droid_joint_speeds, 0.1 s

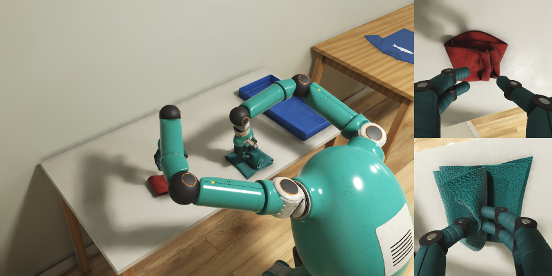R joints 139 26 -87 88 108 -99 1, 433 46 857, -1 -30 -95, 3 95 -30, 2, tips 0 -15 145, 12 5 145, -12 5 144. L joints 130 94 -85 98 -73 96 -82, 511 372 917, 0 1 -100, -41 -91 0, 37, tips 0 28 145, 12 -26 147, -12 -26 146. Torso joints 317. Base. Camera -370 977 1976, 57 -50 -65, -63 -78 5

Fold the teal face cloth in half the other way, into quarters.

[0.00, -0.03, 0.00, -0.02, 0.00, 0.00, 0.01, 1.00, 0.000, 0.000, 0.000, 0.000, 0.000, 0.000, 0.000, 0.000, 0.000, 0.00, 0.00, 0.00, 0.00, 0.00, 0.00, 0.00, 0.71, 0.000, 0.000, 0.000, 0.000, 0.000, 0.000, 0.000, 0.000, 0.000, 0.000, 0.000, 0.000, 0.00]
